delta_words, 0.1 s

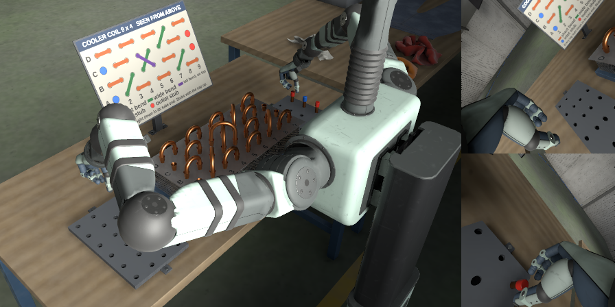R 215 912 1527, 8 99 -8, -74 11 66, 24, tips 12 -2 105, 18 34 98, 4 35 94, -8 28 56. L -301 724 799, 0 100 -1, 74 -1 -67, 18, tips 13 -4 104, 16 -35 98, 4 -35 94, -8 -27 57. Base. Camera 1838, 0 63 78, 100 0 0

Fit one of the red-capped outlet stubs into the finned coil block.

R right 2 down 13 near 1 tipaway 0 close 1t500500500i500500500m500500500r500500501 L right 0 close 1t500500500i500500500m500500500r500500500 B500500500
